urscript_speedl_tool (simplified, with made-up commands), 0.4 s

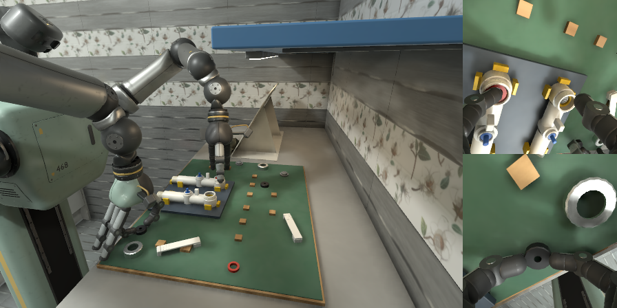R -224 380 477, 0 100 0, -66 0 -75, 20, tips 0 -21 129, 23 93 138, 0 16 130, -23 90 140. L -37 312 626, 1 95 -32, 6 -32 -95, 74, tips 0 45 144, 23 -101 131, 0 -47 147, -23 -103 129. Base. Camera 397, -1 37 93, 100 2 0

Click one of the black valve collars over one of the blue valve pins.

right: speedl(in_tool([-0.001, -0.001, 0.000, 0.00, 0.00, 0.00]), a=5)
right: rq_move(245)
right: set_thumb([0.000, 0.000, 0.000])
right: set_index([0.000, 0.000, 0.000])
right: set_middle([0.000, 0.000, 0.000])
right: set_ring([0.000, 0.000, 0.000])
left: speedl(in_tool([-0.003, -0.054, -0.035, 0.00, 0.00, 0.00]), a=5)
left: rq_move(94)
left: set_thumb([0.000, 0.000, 0.000])
left: set_index([0.000, 0.000, 0.000])
left: set_middle([0.000, 0.014, -0.003])
left: set_ring([0.000, 0.000, 0.000])
set_base([0.000, 0.000, 0.000])
